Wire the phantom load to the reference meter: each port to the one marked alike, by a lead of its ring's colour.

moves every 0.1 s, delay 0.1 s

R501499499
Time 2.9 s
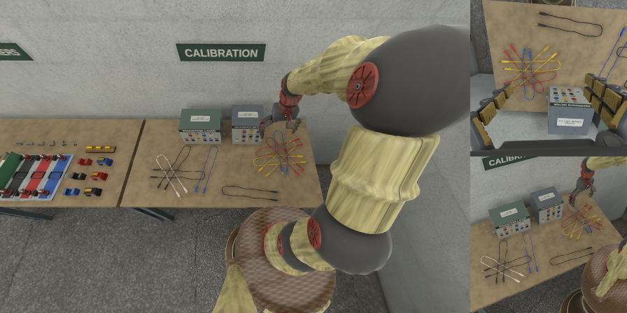C562 R549668368500600500401500489132e548532287

B499504500
B497514500
R499498498 B495527500
B493537500
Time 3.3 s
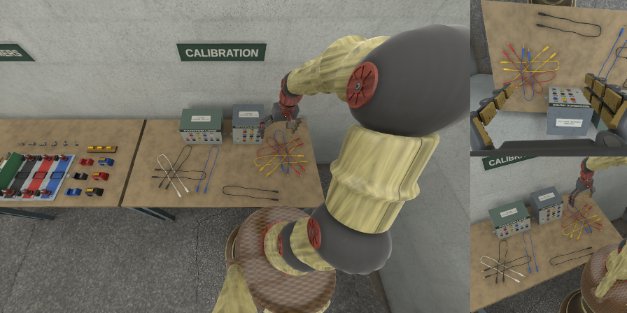C562 R548668368499600499401499489132e547532287

B492541500
B492540500
B494534500
B496523500
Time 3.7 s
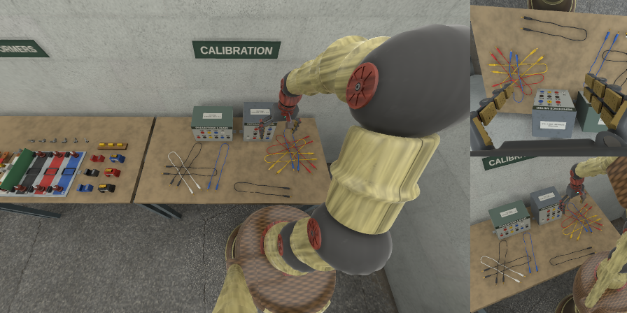C562 R550667369501600500401501489132e551532288

hold
hold
hold
hold
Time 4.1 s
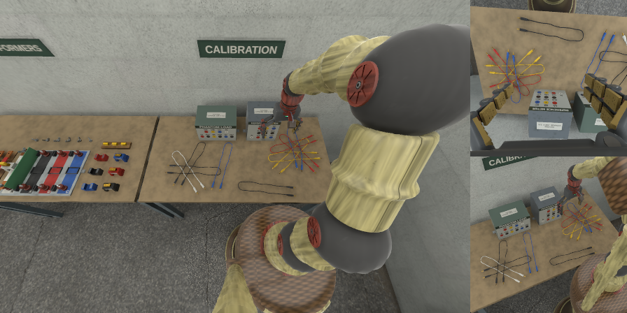C562 R550668369500600499401500490132e548532288

hold
hold
hold
hold
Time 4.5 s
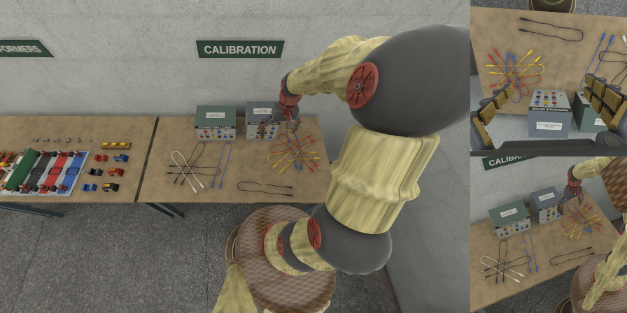C562 R549668368500600500401500489132e549532288

hold
R502499499
R501503499e500506503
R500510498e500512503
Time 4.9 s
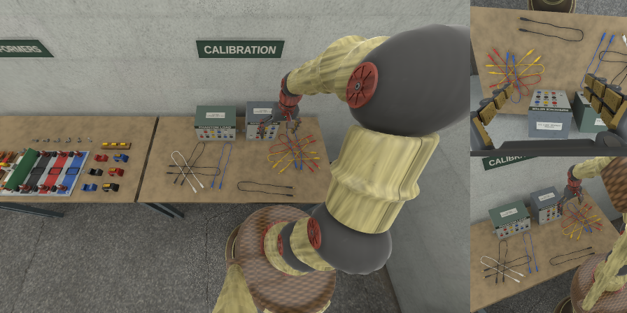C562 R549668368500600500401500489132e548532287

R500517498e500519504
R501522499e500522505
R501526499e500524507
R501523499e500523505
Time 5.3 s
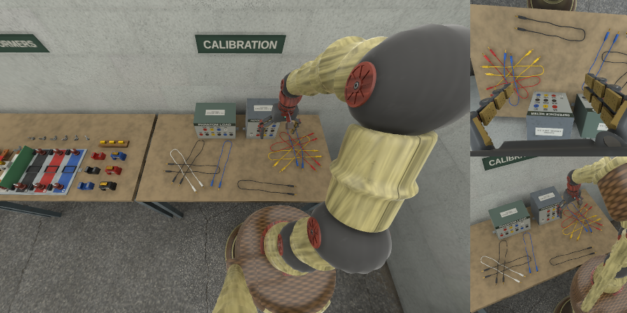C562 R549669368500600500401500489132e548531288

R501519499e500522503
R501517499e500521502
R501517499e500521503
R501518499e500521503
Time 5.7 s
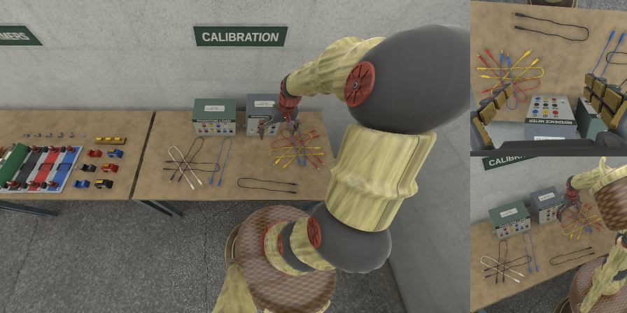C562 R549670368500600500401500489132e548532289

R501519499e500522503
R500520499e500523503
R500519499e500523503
R501516499e500521501
